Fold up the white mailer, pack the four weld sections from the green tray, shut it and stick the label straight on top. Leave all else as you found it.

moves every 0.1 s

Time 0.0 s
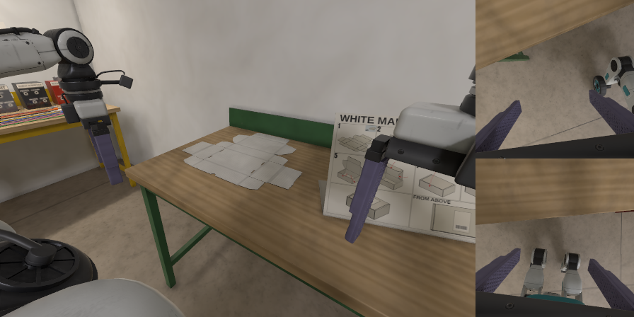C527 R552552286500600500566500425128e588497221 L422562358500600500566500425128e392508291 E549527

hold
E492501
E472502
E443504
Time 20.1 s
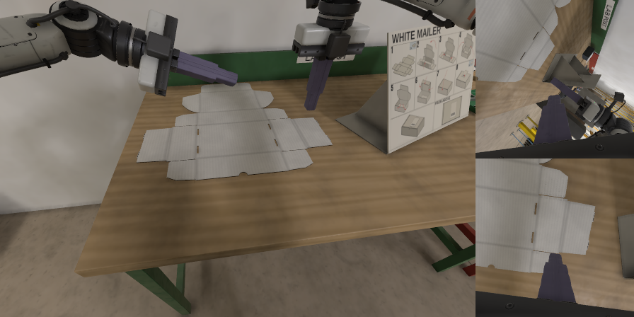C545 R547565363500600500599500513000e583512298 L500547354589542514522430568000e393521284 E500545

L480542487515521531500
L474538491512519531500
L470533494510518530500e517486507
L467526496508516528500e516488506
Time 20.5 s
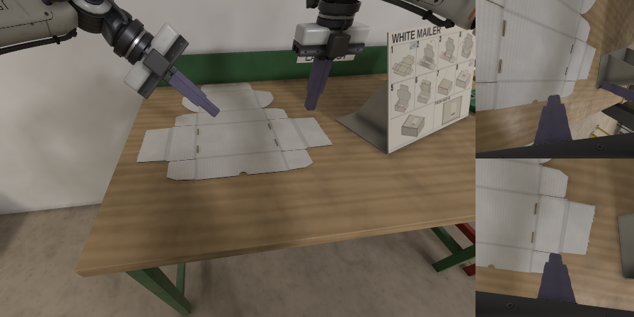C545 R547565363500600500599500513000e583511298 L488563350564577502569441542000e400515288 E500545

L464519498506514527500e516486505
L464513499505513526500e516485504
L467507500504511523500e516487504
L468503502503509521500e515488503
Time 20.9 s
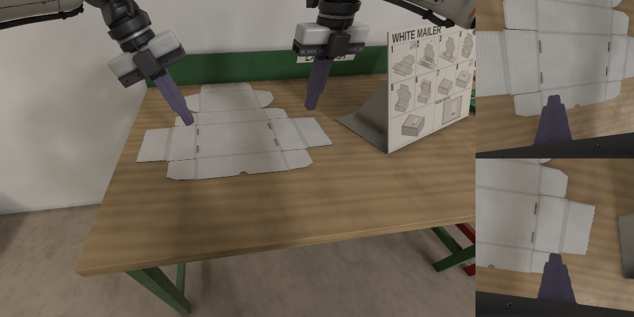C545 R547565363500600500599500513000e583511298 L472567350531595499592470524000e407509290 E500545

L470499502502507519500e513489502
L475496501501505517500e512490501
L479496501501504514500e511492502
L482495502501504511500e508494501
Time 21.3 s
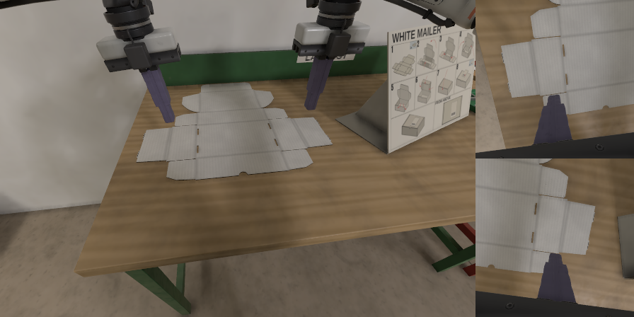C545 R547565363500600500599500513000e583511298 L461566351508600500599492515000e412504290 E500545

L486496501501503509500e506496501
L491497500500501506500
L496498500500500503500
hold
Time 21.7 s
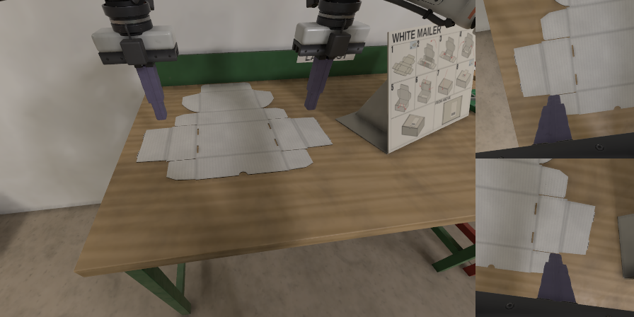C545 R547565363500600500599500513000e583511298 L458565351500600500599500514000e414503290 E500545

hold
R499503500 L501503500
R496519502 L503519503
R493537504 L506537506
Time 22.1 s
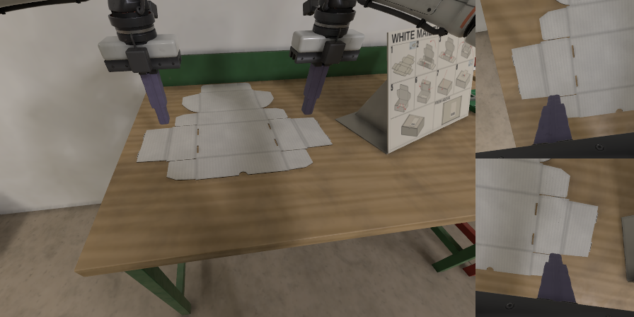C545 R546570364500600500599500513000e583513299 L459570352500600500599500514000e414505291 E500545

R491545505 L508545506
R491544505 L508544506500501501500
R492538503 L506539505
R494533503 L504534504
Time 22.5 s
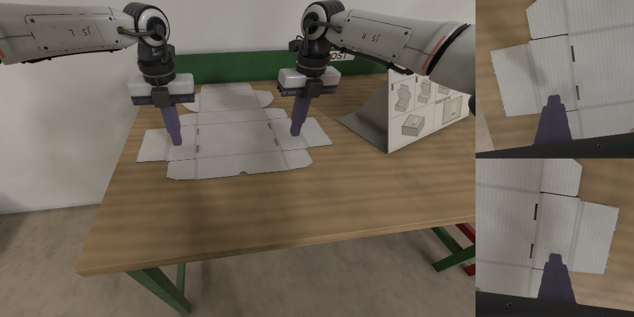C545 R542589365500600500599500513000e582522301 L462589354499600500599501513000e416513295 E500545

R497525502 L502525502e502508503
R499517501e499503501 L501517501
R501508500e501500500 L501507500
R500505498 L500505498
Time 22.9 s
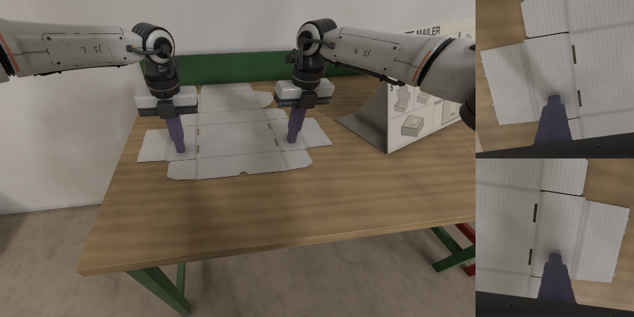C545 R542594366500600501599500513000e581525302 L462594355499600501599501513000e417516297 E500545

R501505487499501500500 L500505490499501500500
R501505474499502500500 L500505481499502500500
R501506468499502500500 L499505476499503500500
R501505468499503500500 L499505475499503500500
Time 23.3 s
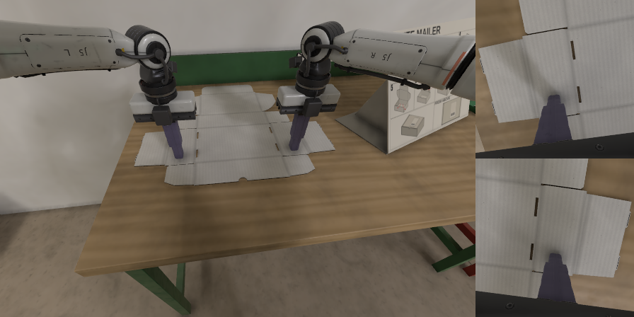C545 R542594356500600501599500510000e590523299 L462594348500600501600500510000e412514295 E500545

R501506467498503500500 L499505475498503500500
R501506467498502500500 L499505476498503500500
R501506467498503500500 L499505476
R501506466498503499500 L499505475499502501500
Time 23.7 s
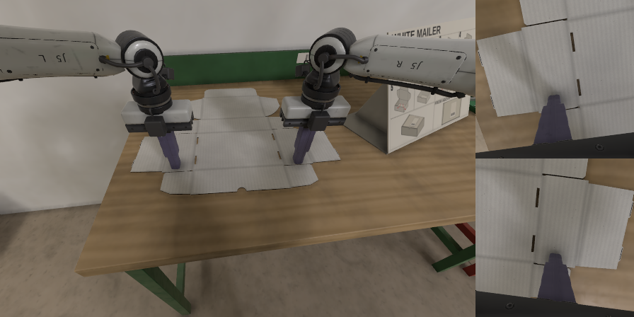C545 R542594343500600501600500505000e599521295 L462594339500600501600500506000e406513291 E500545

R501506466498502499500 L499505474499503501500
R501505469498502500500e513495491 L499505476498503500500
R501504480498502500500e508496494 L499503485498502500500
R500500491 L499499493
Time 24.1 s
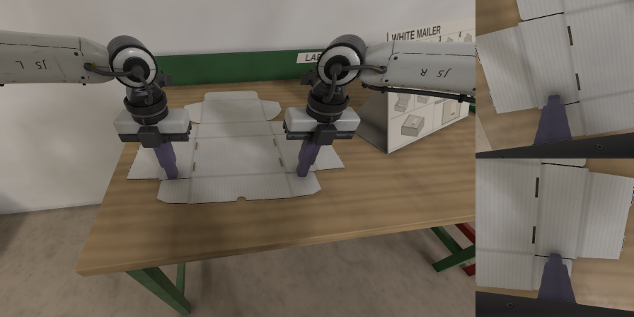C545 R542594334500600501600500503000e604519291 L462594331500600501600500502000e402512288 E500545

R500489496 L499488497e501492497
R500478499 L500478499e501488496
R500482500 L500483500
L500494500
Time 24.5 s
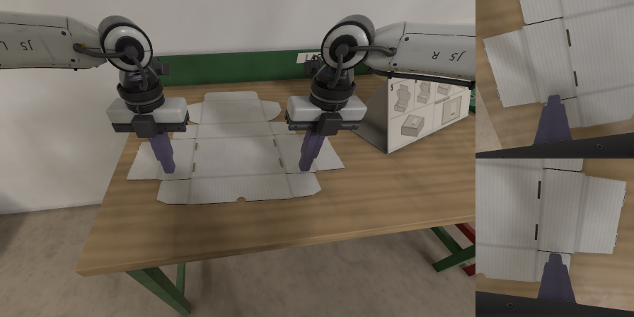C545 R542588333500600500600500503000e604517291 L462588331500600500600500502000e402508287 E500545

L500500500
hold
R501501503 L500502502
R501508519500497500500 L501510513500497500500
